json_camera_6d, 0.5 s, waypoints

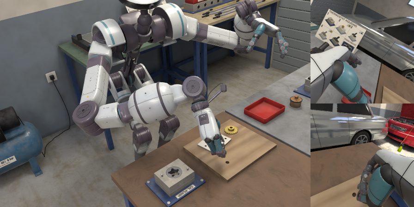R 243 174 1057, 47 80 37, -20 51 -84, 0, tips 24 41 133, 28 70 136, 9 54 82. L 487 -233 1288, -25 93 -28, -95 -18 25, 119, tips 21 13 152, 30 -130 154, 6 -130 154. Camera 810, -11 -84 -53
{"right": {"position": [0.243, 0.174, 1.057], "rotation": [0.861, -0.314, -0.400, -0.204, 0.507, -0.837], "gripper": 0.000, "thumb": [0.024, 0.041, 0.133], "index": [0.028, 0.070, 0.136], "middle": [0.009, 0.054, 0.082]}, "left": {"position": [0.487, -0.233, 1.288], "rotation": [-0.185, -0.326, -0.927, -0.951, -0.178, 0.252], "gripper": 0.119, "thumb": [0.021, 0.013, 0.152], "index": [0.030, -0.130, 0.154], "middle": [0.006, -0.130, 0.154]}}

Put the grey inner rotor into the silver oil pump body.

{"right": {"position": [0.130, 0.179, 1.012], "rotation": [0.776, -0.161, -0.610, -0.480, 0.477, -0.736], "gripper": 0.000, "thumb": [0.025, 0.049, 0.130], "index": [0.029, 0.063, 0.132], "middle": [0.009, 0.056, 0.078]}, "left": {"position": [0.486, -0.233, 1.288], "rotation": [-0.185, -0.325, -0.927, -0.951, -0.178, 0.252], "gripper": 0.119, "thumb": [0.021, 0.013, 0.152], "index": [0.030, -0.130, 0.154], "middle": [0.006, -0.130, 0.154]}}
